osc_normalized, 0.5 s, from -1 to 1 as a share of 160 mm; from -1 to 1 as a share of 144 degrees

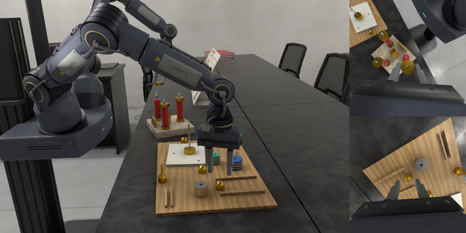R 567 -370 73, 0 0 -100, -94 34 0, 42. L 367 244 202, -23 -38 -90, -85 52 0, 37. Base. Camera 481 -1149 483, -4 95 -31, 100 2 -6

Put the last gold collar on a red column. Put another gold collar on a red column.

[0.000, 0.000, 0.000, 0.000, 0.000, 0.000, 0.24, -0.064, -0.178, -0.136, 0.000, 0.000, 0.000, 0.45, 0.000, 0.000, 0.000]
